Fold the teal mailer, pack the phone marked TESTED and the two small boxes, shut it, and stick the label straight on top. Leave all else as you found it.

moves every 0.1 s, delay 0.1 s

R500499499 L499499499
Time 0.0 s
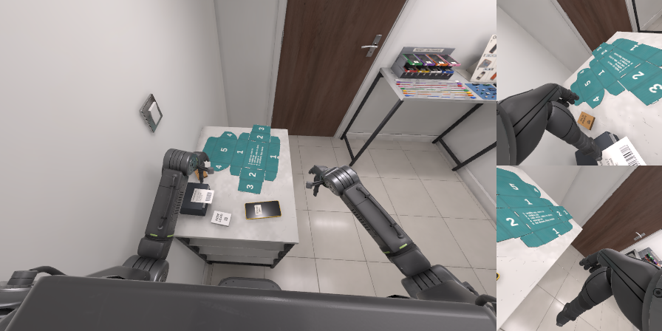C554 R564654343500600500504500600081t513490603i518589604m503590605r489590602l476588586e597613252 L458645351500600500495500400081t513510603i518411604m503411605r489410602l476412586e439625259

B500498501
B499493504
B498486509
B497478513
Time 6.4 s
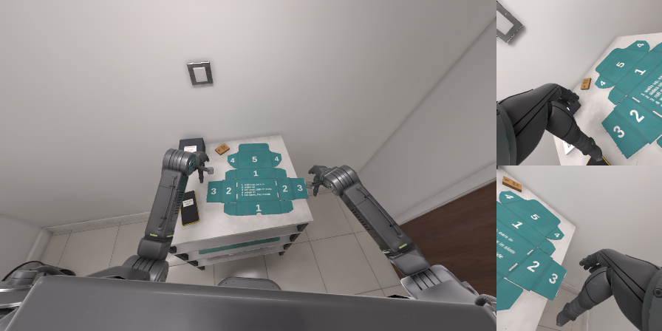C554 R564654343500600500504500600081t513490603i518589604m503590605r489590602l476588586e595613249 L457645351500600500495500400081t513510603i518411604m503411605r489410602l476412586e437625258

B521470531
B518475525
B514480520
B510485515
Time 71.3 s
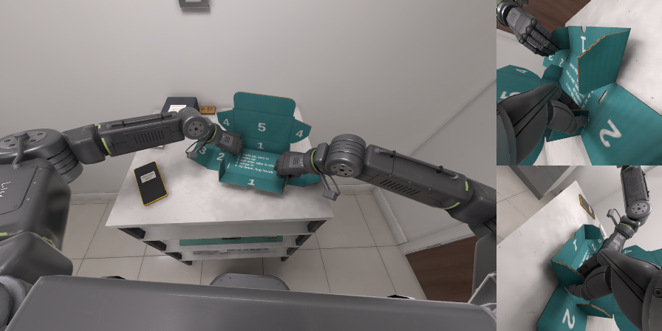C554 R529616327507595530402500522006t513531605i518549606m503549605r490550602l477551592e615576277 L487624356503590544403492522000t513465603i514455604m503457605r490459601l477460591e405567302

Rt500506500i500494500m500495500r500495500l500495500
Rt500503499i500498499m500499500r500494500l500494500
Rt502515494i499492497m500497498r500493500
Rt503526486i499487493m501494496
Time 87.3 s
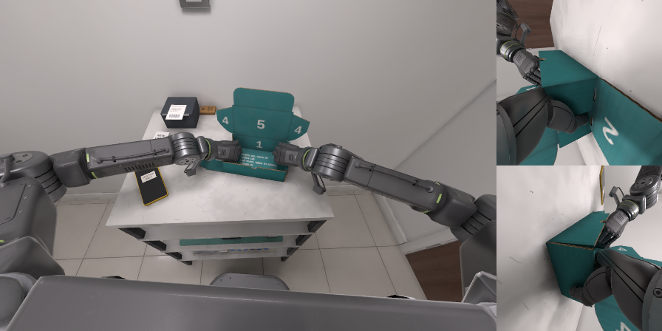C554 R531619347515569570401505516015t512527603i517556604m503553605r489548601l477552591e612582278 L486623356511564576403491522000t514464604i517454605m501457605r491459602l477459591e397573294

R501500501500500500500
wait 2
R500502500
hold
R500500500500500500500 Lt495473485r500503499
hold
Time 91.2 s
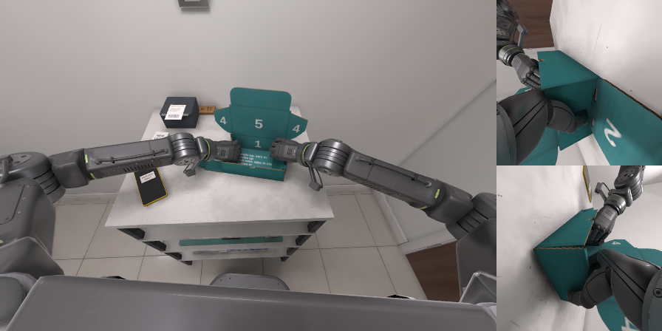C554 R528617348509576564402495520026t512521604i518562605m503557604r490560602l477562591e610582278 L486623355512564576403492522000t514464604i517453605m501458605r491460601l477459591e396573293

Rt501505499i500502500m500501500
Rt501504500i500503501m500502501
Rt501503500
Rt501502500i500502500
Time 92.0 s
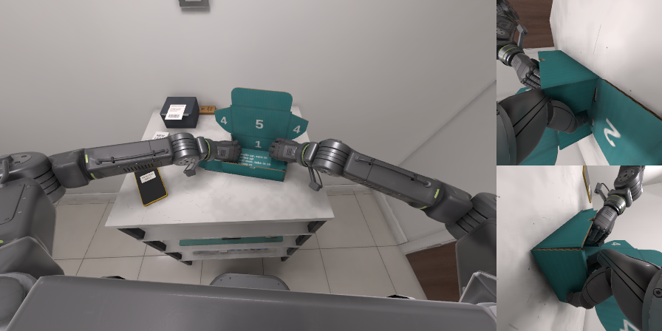C554 R528617348509576564402495520033t513517605i517566605m503559605r490558602l477559592e610582278 L486623355511564576403492522000t514464604i517453605m501458605r491460601l477459591e397573293

R498501500501497499500t501522494i500490499m500496499
R498501500502496498500t503533488i500484497m500492497
R498501499504496499500t504535486i500485497m500492497 Lm503510494r500502499
R499501498505498500500t505533485i500486496m501491497r500498500l500499500
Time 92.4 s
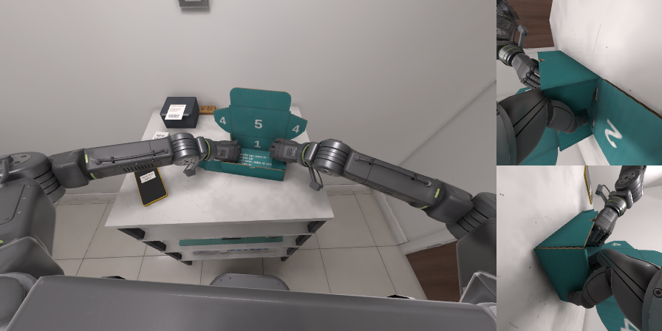C554 R528617348508576565402495518022t512523604i517559605m503556604r490558602l477559592e611582278 L486623355511564576403491522000t514464604i517453605m502458605r491461601l477459591e396573293

R500501498506499501500t504530486r500495500l500496500
R502501498505500502500i499488496m500493498
R502500498504500503500l500497500
R503500498502500503500m500492497
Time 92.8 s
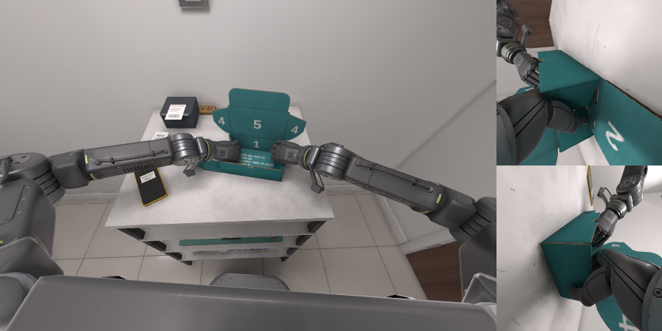C554 R529618348506572569401494516015t513527603i518556604m504553604r490554602l477556592e612583276 L486623355511564576403492522000t514464604i517453605m501459605r491461601l477459591e396573293

R503500499501500503500t504527487
R504500499501500503500m501491497
R504500500501500503500
R504501499500500501500t504528486i500484495m501487495r500497500l500497500
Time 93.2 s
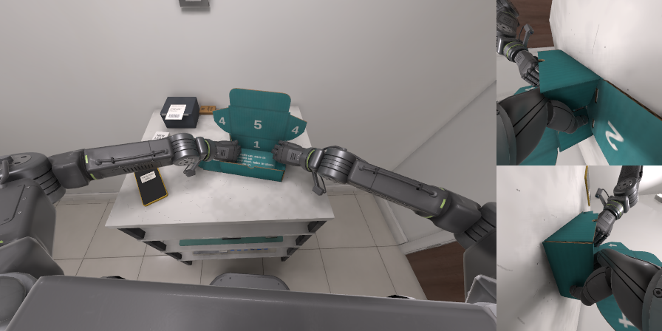C554 R530618347504571571402490515013t513529603i517556604m503554604r490553602l477555592e613583274 L486623355511564576403492522000t514464603i517453605m501458605r491461601l477459591e397573293

R502503500499501496500
R501504500499501492500t503527487r500495498
R500506500498501489500
R501508500498500489500
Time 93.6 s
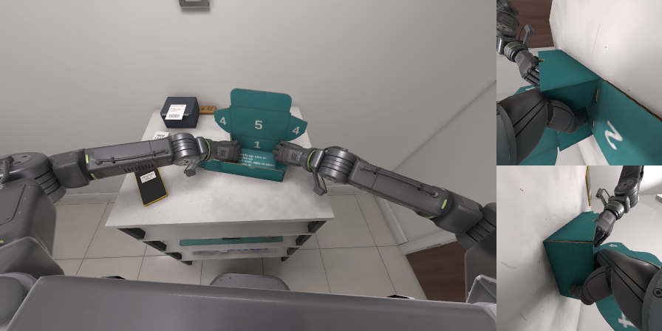C554 R530618347505570571402492515013t513530603i518557604m504554605r489552602l476552592e613583274 L486623355511564576403492522000t514464603i517453605m501458605r491460601l477459591e397573293

R501511500497500489500
R502512500497500491500t503528486m500486495r500499500
R502511500498501494500t504529485m500489497r500498500
R503511500498501496500
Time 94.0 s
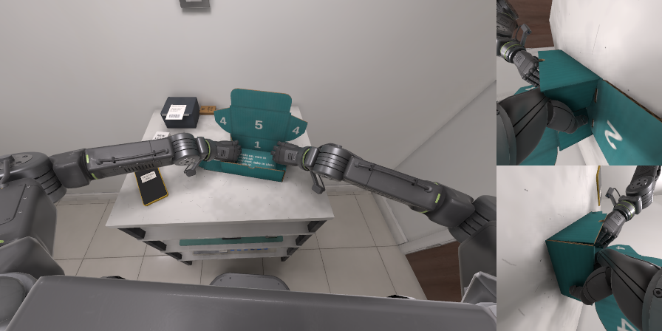C554 R530619348513570570401503515014t513529603i517557604m503554604r489550601l476552592e612582278 L486623356511564576403491522000t514464603i517453605m501458605r491460601l477459591e397573294

hold
hold
Rm501489496r501497499
R501500500500500500500
hold
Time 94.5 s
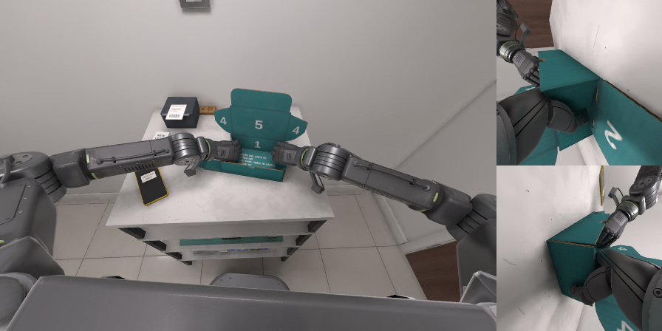C554 R530619348514570570401505515014t513529603i516557604m503554605r490549601l476552592e611582279 L486623356511564576403491522000t514464603i517453605m501458605r491460601l477459591e397573294

hold
R501502500
hold
R500500499500500500500
hold
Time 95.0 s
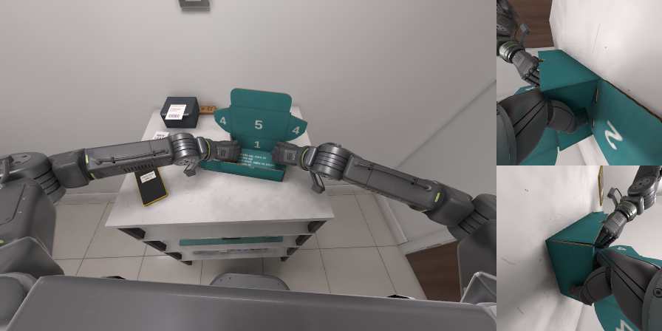C554 R530618347514570570401504515014t514529604i517556604m503553605r490549601l476552592e611582278 L486623355511564576403492522000t514464603i517453605m501458605r491460601l477459591e397573293

hold
hold
R500500499500500500500
Rt502530484i500485495
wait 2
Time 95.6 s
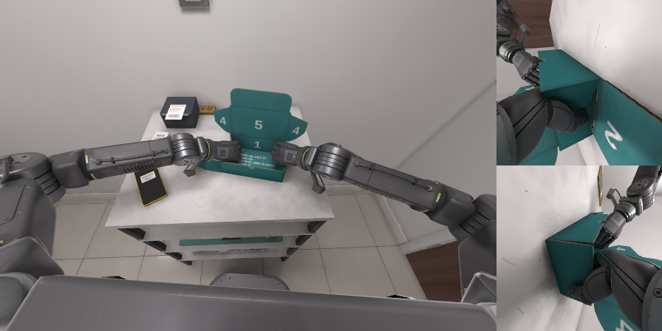C554 R530618347513570570401504514014t514528604i517556604m503553605r490549601l476552592e611582277 L486623355512564576403492522000t514464603i517453605m501458605r491460601l477459591e397573293

Rt502528487i500486496m500491497r500498500
R501504500499501499500t500513496i500494499m500496499r500499500
R502510501499501497500t500499500i500501500m500501500r500501500
R503512501498502497500l500501500
Rt501499500i500501500m500502500r500502500l500502500
R503507501499501499500t501499500i500501500m500501500r500502500l500503500
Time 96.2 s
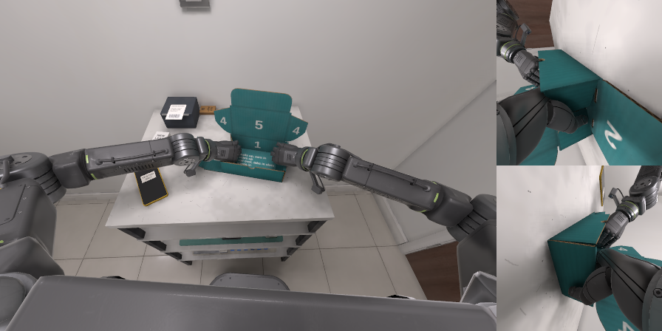C554 R530619347515570570401506515018t513526604i517559605m503555605r490550601l476552592e611583278 L486623356512564576403492522000t514464603i517453605m501458605r491460601l477459591e397573293

Rt501497500i500502500m500502500r500503500l500505500
Rt500489500i501507500m501507499r500510500l500511500
Rt499490500i501508500m501507499r500512500
Ri501507500m501506499r500511500
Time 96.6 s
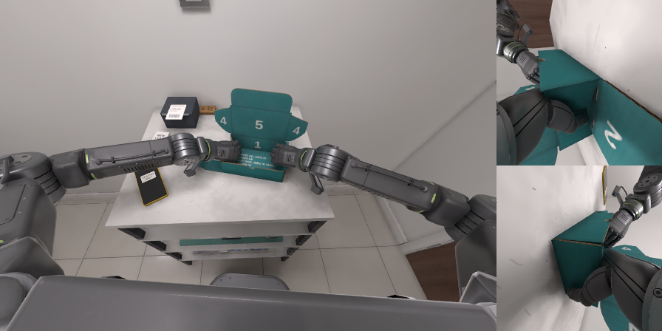C554 R530621347516570569401506516027t514523604i517564605m503560605r490556602l476559592e611583278 L486623355512564576403492522000t514464603i517453605m501458605r491460601l477459591e397573293

Ri501505500r500504500
hold
R501499499m500500501r500498500
R499496500499501503500i500499501m500499501
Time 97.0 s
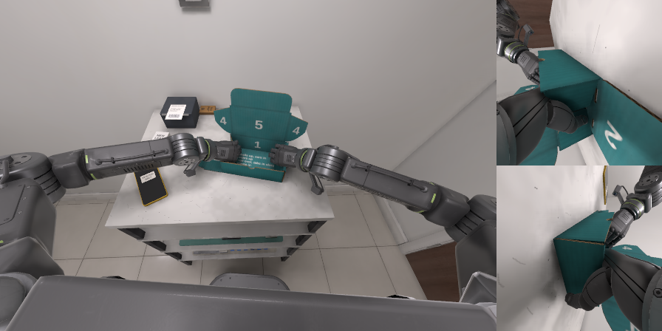C554 R531621347516571569401507516041t513516604i518572605m504566604r490565602l476565592e611583278 L486623355512564576403492522000t514464603i517453605m501458605r491460601l477459591e397573293

R495493501497502506500i500498501m500498501
R491490502496502509500i500497500m500497500
R489488503495502511500i500496500
R491490502496502509500
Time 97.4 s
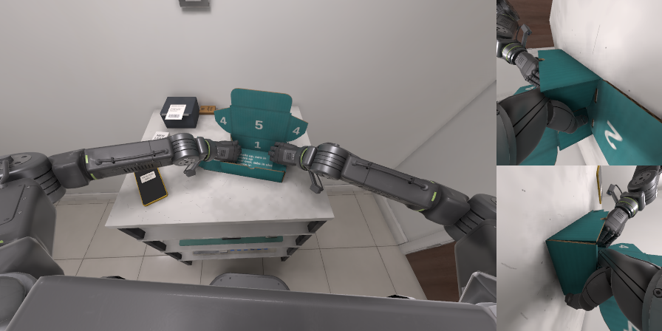C554 R529619347513573567402502517041t513515604i518572606m504565606r490563602l476565592e610583278 L486623355512564576403492522000t514464603i517453605m501458605r491460601l477459591e397573293

Ri500497500m500499500
Rt500507500i500497500m500498500r500498500l500499500
R499499500t501522496i499491499m500495499
Rt502534490i499485498m500492498
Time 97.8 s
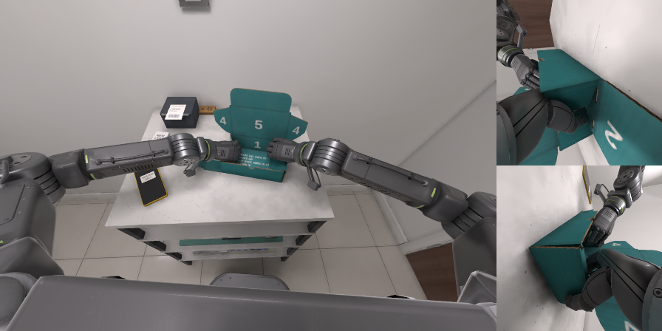C554 R527617348508577564402495519041t513513604i518569606m504563605r490563602l476565592e610583279 L486623355512564576403492522000t514464603i517453605m501458605r491460601l477459591e397573293

Rm500493498
Rt502523493m500494499r500498500l501498500
Rt502513497i500499500m500499500r500496500l501495500 Lt494473484m503508495
Rt501507499i501504501m500501501
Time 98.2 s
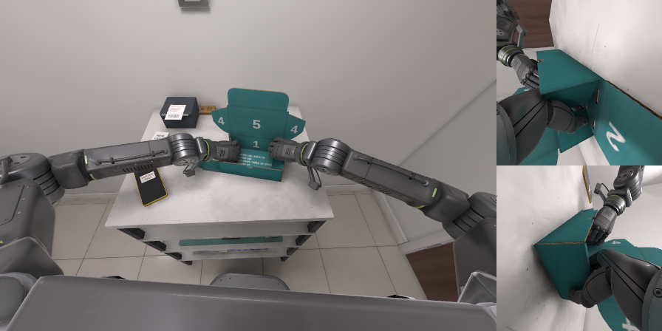C554 R527617348509577564402495519021t512523603i517558604m504555603r490561602l477563592e610583279 L485623355511564576403492522000t514464603i517453605m502459605r491461601l477459591e396573293

Rt501505499i501506501m500503501 Lm501506497
Rt500504499i500505501 Lm498501500r499500500
Rt500504499i500503500m500502501
Rt500504499 Lm499505498r500501499
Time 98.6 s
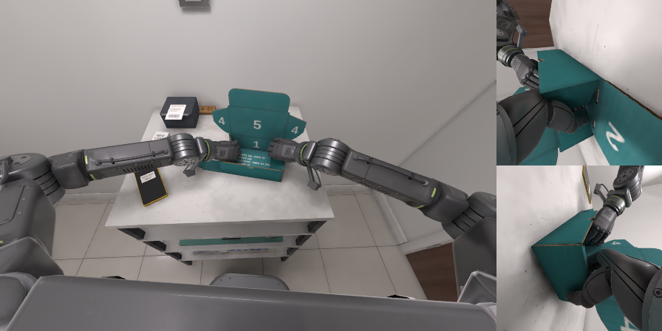C554 R527617348508577564402495519029t513519605i518563605m504557605r490558602l477559592e610583279 L486623355512563576403492522000t514464603i517453605m505457606r490461601l477459591e396573293

Rt500503499m500501500 Lm500506496r501503499
Rm500501500
Rt499503500i500501500
hold
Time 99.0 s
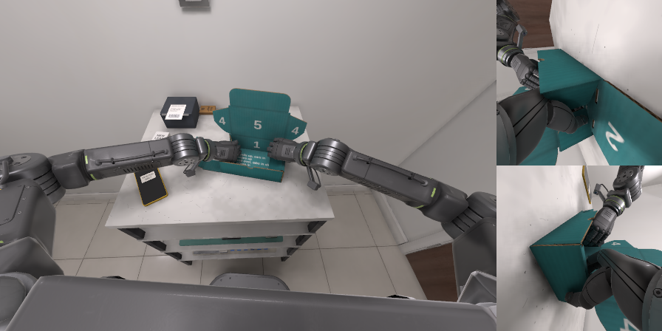C554 R527617348508577564402494519032t514517604i518565605m504559605r490558602l477559592e610583279 L486623355512564576403492522000t514464603i517453605m504457605r490461601l477459591e397573293

hold
Rt499503499
R499500499t499512498i500496500m500498500
R497501497501498498500t501525492i500489498m500494498
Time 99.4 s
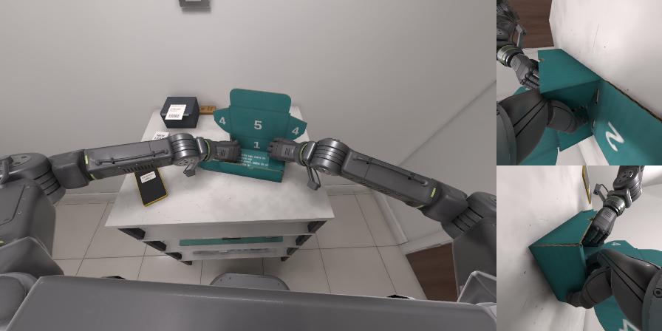C554 R527617348508576564402494519034t514516605i518566605m504559605r490558602l477559592e610583279 L486623355511564576403492522000t514464603i517453605m504457605r490461602l477459591e397573293

R497502496503498498500t503537485i500483496m500491497 Lt495473484m500505498r500502499
R498501496504498499500t504539483i500484496m500492497
R499501497505499501500t505538482i500488497m500493498r500498500l500498500
R499500497506500502500m500494499r500496500l500496500
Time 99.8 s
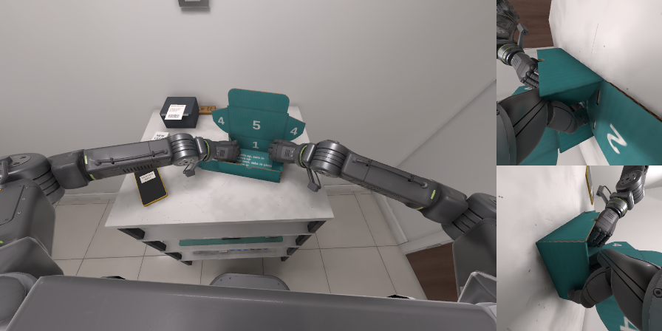C554 R527618347509575566402496518015t513525603i518554603m504552603r490558602l477559592e610583278 L485623356511563577403491521000t514464603i517453605m504457606r490461601l477459591e396573292

R500500498506500502500i499490497
R500500498504500502500m500493497
R501500499502500503500t504532484
R502500499501500503500m501492496
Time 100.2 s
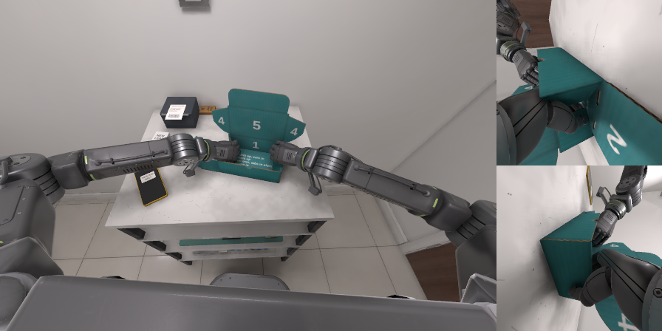C554 R528618347507571570402493517014t513527603i517555604m503552604r490554602l477555592e611585275 L486623356512563577403492522000t514464603i517453605m504457606r490461601l477459591e396573292

R503500499501500503500m501491496
R503501499501500503500
R502502499500500501500
R501503499499500496500
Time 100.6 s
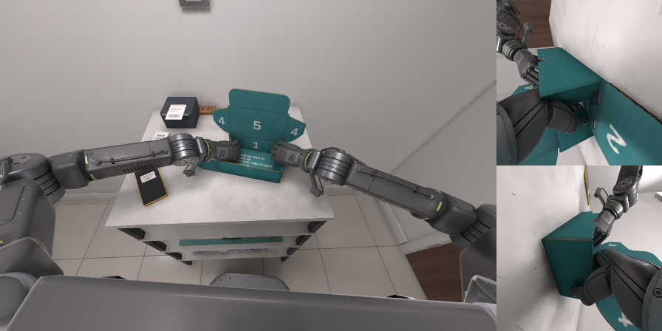C554 R529618347505570571402489517013t513529603i517556604m504554604r490554602l477555592e613585274 L486623356512563576403492522000t514464603i517453605m504457606r490461601l477459591e397573293

R500505500498500491500t505528485i500487496m500489495
R500507500498500489500
R500509500498500489500
R500511500497500490500
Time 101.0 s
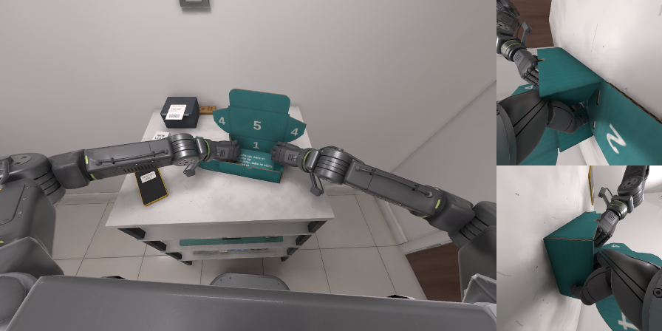C554 R529618347509570571402496517013t513530603i517557604m503554604r490554602l477555592e612584276 L486623356512563576403492522000t514464603i517453605m504457606r490461601l477459591e397573293

R500512500497501491500
Rt504529484i500486496m501492498
hold
hold
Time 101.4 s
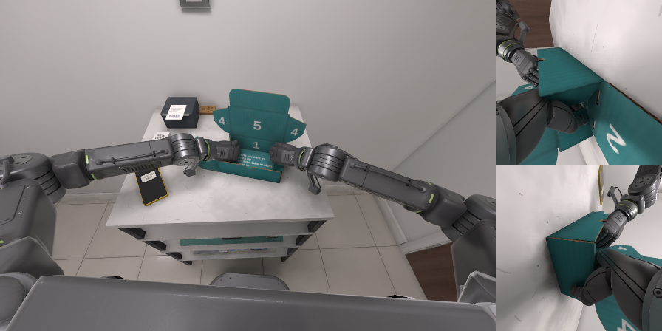C554 R529619347516570570402505517014t512529603i516556604m502553603r490554602l477555592e610584279 L486623356511563576403492522000t514464603i517453605m504457606r490461601l477459591e397573293

hold
Rt504523489i501489497m501494498
Rt501508497i500496499m500498499
Rt500499500i500501500m500501500r500501500l500501500
Rt501499500m500501500r500502500l500502500
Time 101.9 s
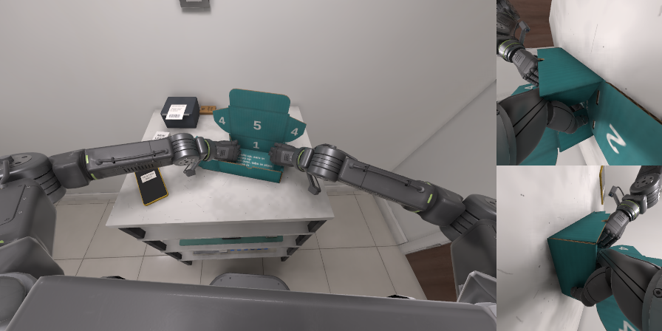C554 R529619347516570569402506517016t510528603i515558604m502555604r490554602l477555592e610584279 L486623356512563576403492522000t514464603i517453605m504457606r490461601l477459591e397573293

Rt502499500i501500500m500501500r500503500l500503500
Rt501499500i500501500m500502500r500503500l500503500
Rt501494500i500505500m500505500r500507500l500507500 Lt496473484
Rt501490501i501508501m501508501r500507500l500507500
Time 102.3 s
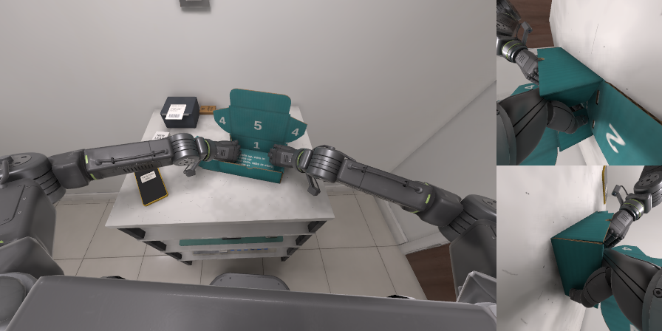C554 R529621347517571569402507517022t511525603i515561604m502557604r490557602l477559592e609584279 L486623355512564576403492522000t514464603i517453605m504457606r490461601l477459591e397573293

Rt501491501i502508501m501506501
Rt501495501i502507501m501503501
Ri503504501m501500501
R502499499m500499500
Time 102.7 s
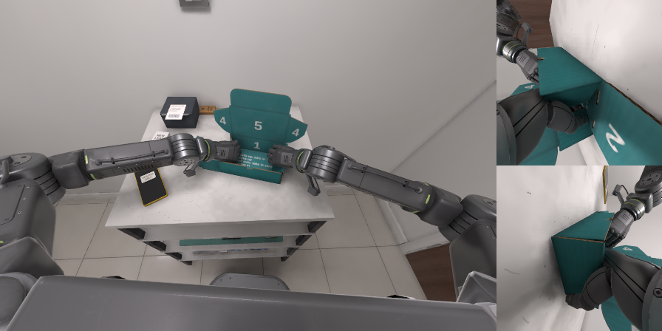C554 R529621347517571569402507518040t512515604i517571605m503564605r490563602l477565592e609584278 L486623355512563576403492522000t514464603i517453605m504457606r490460602l477459591e397573293

R502499499500500501500i501498500
R498495500499501504500i499497500
R494492502497502508500i499497500
R490489503496502510500i499497500m501498500
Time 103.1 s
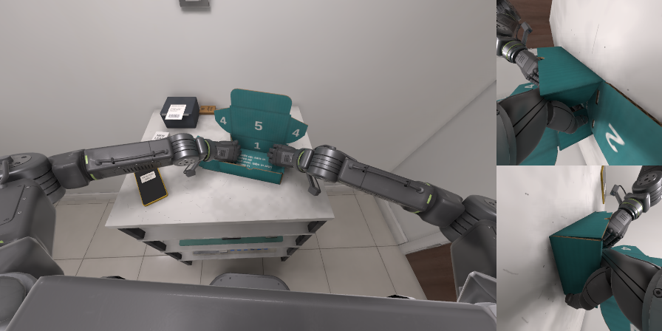C554 R528620347516572568402505518040t512515604i518571606m503564605r490563602l477565592e610584278 L486623355512563576403492522000t514463603i517453605m504457606r490460602l477459591e397573293

R489489503495502510500m500499500
R492492502497502508500i499497499 Lt496474485i500521489r501503498
Rt500511499m500498500r500498500l500498500
Rt501525495i500493500m500495499
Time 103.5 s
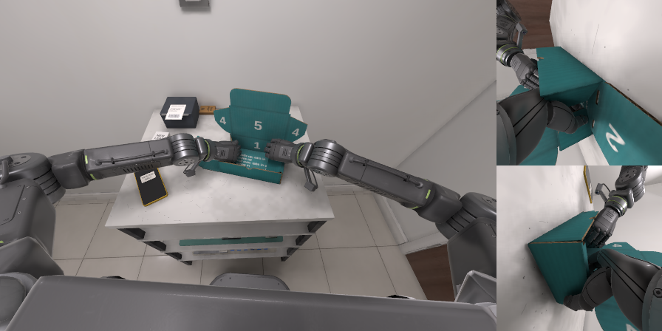C554 R525617348510576564402495521042t513511605i517569605m503563605r490563602l477565592e608584279 L486623355512563576403492522000t514463603i516453605m504457606r490460601l477459591e397573293

R499499499500500500500t502536489i500488499m500492498 Lt497474485i501520490r500501499
Ri500488499
Rt502526492i500492499r500498500l500498500
Rt502517496i501500500m501500500r500497500l500497500
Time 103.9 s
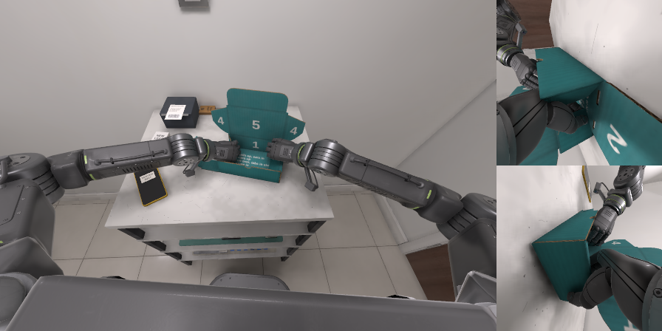C554 R526617348510576564402495521025t511520604i517559605m503555604r490561602l477563592e608584279 L485623355512563577403492522000t514464603i515453605m504457606r491461601l477459591e396573292

Rt502511498i501505501m500502501
Rt502509498i500506500
Rt502507499i500505500m500502501
Rt502508499i500501500m500503501
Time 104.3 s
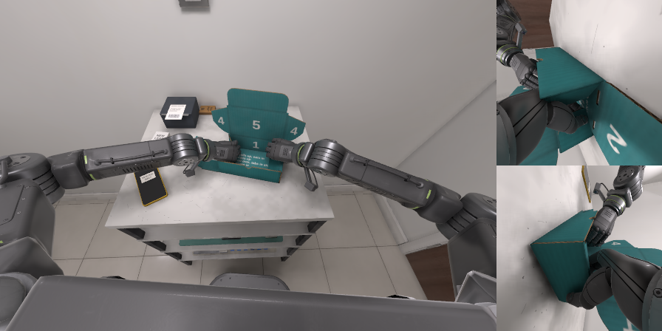C554 R525617348510576564402495521031t512517605i518564605m503557604r490559602l477560592e608584279 L486623355512563576403492522000t514464603i515453605m504457606r490460601l477459591e396573292

Rt501507499i500501500
Rt500507499i500501500
Rt500506499i500502500
hold
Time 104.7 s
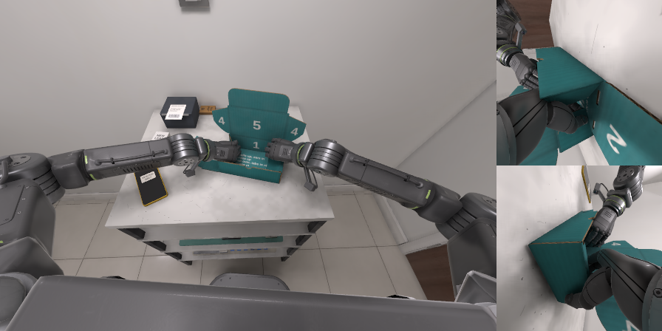C554 R525617348509576564402495521036t513514605i518566605m503559605r490559602l477560592e608584279 L486623355512563576403492522000t514463603i515453605m504457606r490460601l477459591e396573292

Rt500506499
hold
R499500498t500516497i500495500m500498499
R498501495501499498500t502529492i500488498m500494498
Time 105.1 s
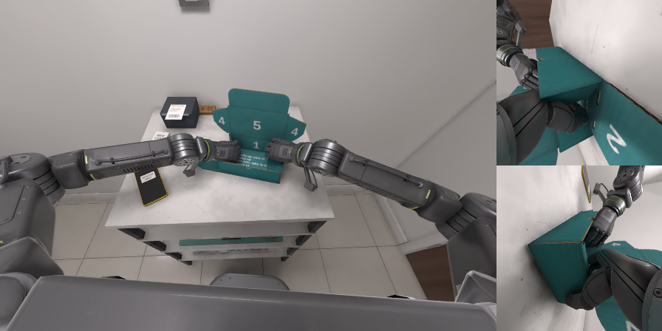C554 R525617348509576564402494521037t513514605i518567605m503560605r490559602l477560592e608584279 L486623355512563576403492522000t514463603i515453605m504457606r490460601l477459591e397573292

R499501494502499498500t504542483i500481496m500490496
R499501494504499499500t506543481i499483496
R499500495506500501500t506542480i499487497m500492498r500498500l500499500 Lr500500501
R498500496507500501500r500496500l500496500
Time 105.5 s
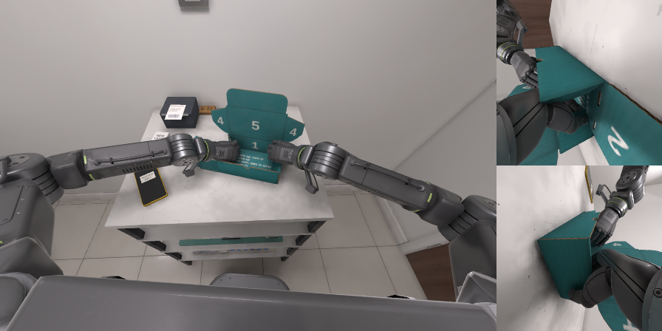C554 R526618346510574566402495521016t512524603i517553603m503551602r490559602l477560592e609585278 L485623355512563577403492522000t514464603i515453605m504457606r490460601l477459591e396573292

R499500497506500502500i500490497m501494499 Lt498474485r500501499
R500500498m501493498 Lr500503498
R501500498502499503500
R502500498501499503500i500489496m500492496 Lr500501500
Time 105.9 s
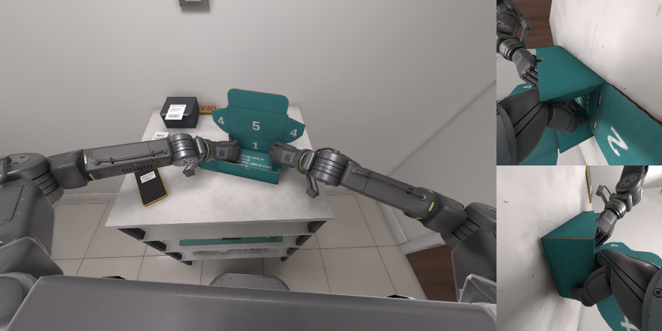C554 R527618346509571570402492520015t512526604i517554604m504552604r490555602l477556592e610586275 L486623355512563576403492522000t514464603i515453605m504457606r490461601l477459591e396573292

R502500498501500503500m500491496
R502500498501500503500t506534481
R501501498500500500500t506533482
R501502499499500496500
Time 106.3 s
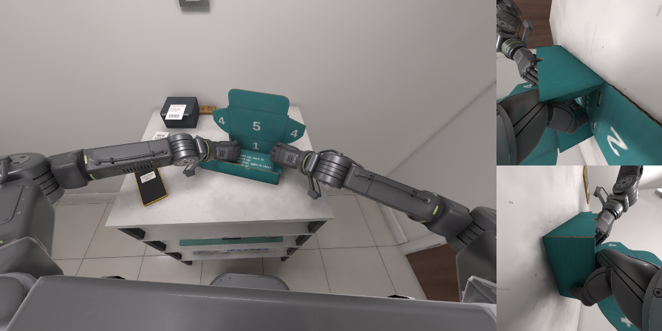C554 R528618345506570571403489520013t512528603i518555604m503552604r490555602l477556592e612587273 L486623355512563576403492522000t514464603i515453605m504457606r490460601l477459591e396573292

R500504499498500492500
R499505500498500489500 Lt497474486r500502499
R499507499498500489500i499487496m501489495
R499509500498500489500
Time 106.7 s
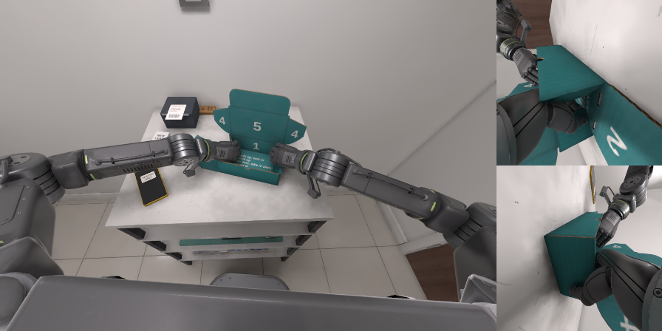C554 R528619346512571570402497520014t513528603i517555604m503553603r490555602l477556592e611586275 L486623355512563576403492522000t514463603i515453605m504457606r490460601l477459591e397573293

R499510500498500491500
hold
Rm501492498
hold
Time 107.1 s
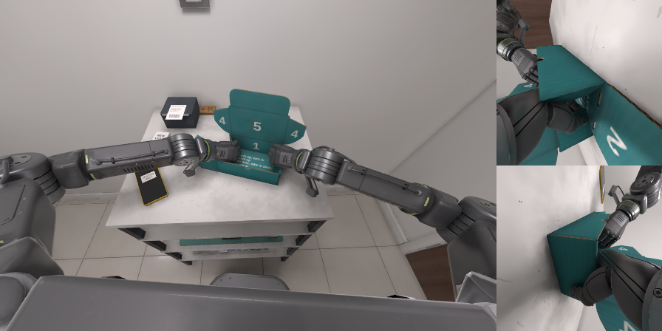C554 R528619346518570570402505520014t512527603i516555603m503553603r490555602l477556592e609586279 L486623356512563576403492522000t514464603i515453605m504457606r490461601l477459591e397573293

hold
R499502500499503503500
R497497500500506507500
R498496500501505510500 Lr501503499
R499496499503503511500
